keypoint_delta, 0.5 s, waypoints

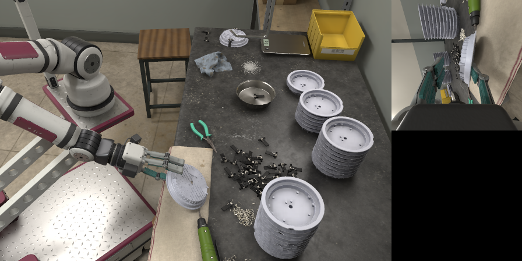R -61 743 555, 93 36 -9, -35 93 3, 55. Camera 855, 0 72 69, 100 0 0

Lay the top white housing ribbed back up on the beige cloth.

R514496498493574500411582508
